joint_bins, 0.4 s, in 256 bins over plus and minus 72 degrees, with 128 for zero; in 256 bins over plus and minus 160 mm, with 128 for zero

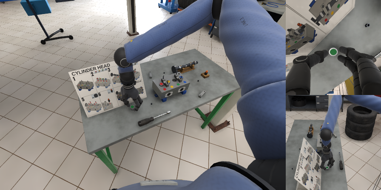R joints 102 22 -121 115 -64 1 -55, 628 -50 861, -3 -3 -100, -57 -82 4, 29, tips 0 -27 177, 15 26 178, -15 25 178. Torso joints 726. Base. Head -12 49. Camera 134 -20 1539, 64 -13 -76, -21 -98 0

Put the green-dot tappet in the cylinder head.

127 128 128 127 128 127 128 29 128 130 128 128 123 128 128 121 128 128 128 128 128 128 128
